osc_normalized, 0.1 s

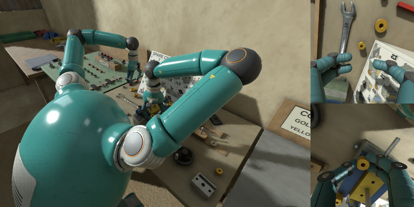R 300 -56 958, 0 0 -100, -55 83 0, 15, tips 0 -17 145, 12 15 146, -12 16 146. L 451 253 958, 0 0 -100, 97 26 0, 36, tips 0 28 130, 12 -26 131, -12 -26 130. Base. Camera -96 -437 1453, 58 54 -61, 69 -72 2

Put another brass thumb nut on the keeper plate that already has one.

[0.006, -0.002, 0.010, 0.000, -0.001, -0.006, 0.98, 0.000, -0.041, 0.016, 0.000, 0.028, 0.006, 0.000, 0.031, 0.009, 0.000, 0.000, 0.000, 0.000, 0.000, 0.000, 0.42, 0.000, 0.000, 0.000, 0.000, 0.000, 0.000, 0.000, 0.000, 0.000, 0.000, 0.000, 0.000]
